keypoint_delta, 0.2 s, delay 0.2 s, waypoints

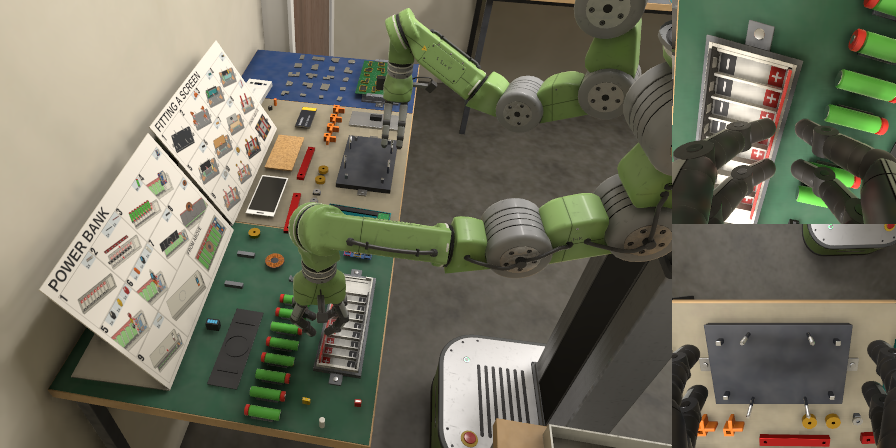R 158 761 1150, 0 100 0, -15 0 -99, 126, tips 18 -74 147, 18 74 147, -18 74 147, -18 -74 147. L -20 841 601, 0 100 0, -100 0 -6, 14, tips 19 16 146, 18 -14 146, -18 -14 146, -18 14 146. Base. Camera 899, 1 69 72, 100 -1 0

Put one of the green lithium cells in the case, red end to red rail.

R499501500500499501500500501 L451501423504499475496499522t500502500i500496501m500497500r500504501 B500501500
